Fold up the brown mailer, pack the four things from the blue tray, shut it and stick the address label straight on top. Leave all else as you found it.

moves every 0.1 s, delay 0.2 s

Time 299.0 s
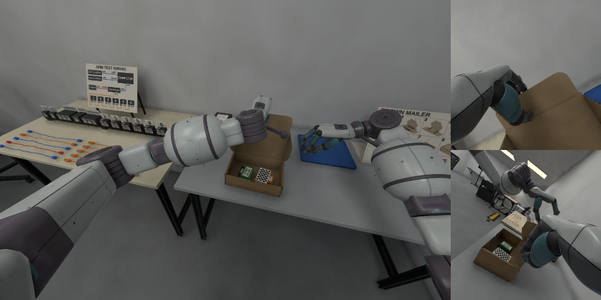C542 R590609376455588511414453522000t519548653i531561654m506563654e630603262 L544589403519573566480568430040t521472653i530412654m506411654e415592328

Ri501504500 L499509496518500495500e496522484
Ri500504500 L499508496518500495500e498521485
Ri500504500 L499508495518500495500e498521486
Ri500504500 L499509495517500495500i499502500e500520486
Ri501504500 L499509496518500495500e501518487
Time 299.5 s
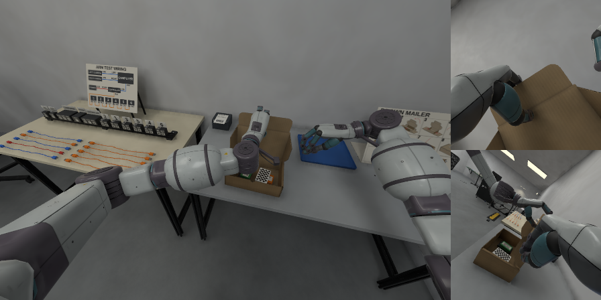C542 R590610376455588512414453521000t519548653i531561654m506563654e630604263 L544593402525547584486588455041t521472653i530410654m506411654e413603321

Ri501504500 L497510488517501495500i499504500e499516487
Ri501504500 L493512474513501496500t501500500i500505500e492516485
Ri500504500 L490512464510500497500e488515483
Ri500504500 L488512460509500498500t501501500i500506500e487514482
Ri500504500 L490514465507500498500i500506500e489512484
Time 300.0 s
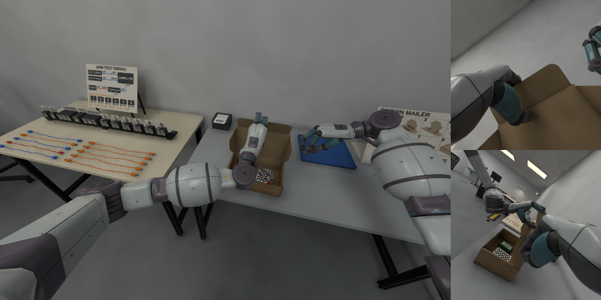C542 R590610376454588511414453522000t519548653i531561654m506563654e630603263 L542595393529522593494597479041t521472653i529409655m506411654e410611314

Ri501504500 L493517475e492510487
Ri501504500 L495519482500499500500e495508490
Ri501504500 L495521484498500501500
Ri500504500 L495524483495500502500
Ri500504500 L495528482491500503500t500499500i501504499
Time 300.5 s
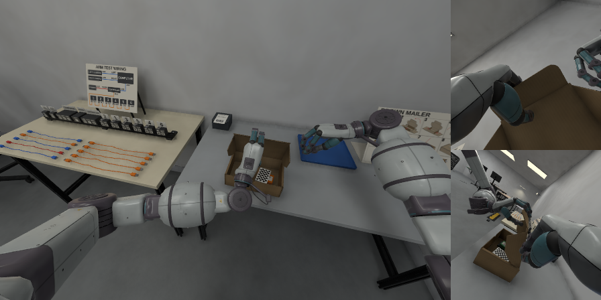C542 R590610376454588511414453522000t519548653i531561654m506563654e630603262 L537602379529516594496599484040t522473653i529412655m506411654e405615307

Ri500504500 L496528487487500504500m500505499
Ri501504500 L499520498486500505500i500511497m500508498e496499499
Ri501504500 L502510508487499504500i500510497m500508498e500494506
Ri501504500 L503505513489499503500m501508498
Ri500504500 L503503511493500502500i500505499m501507499
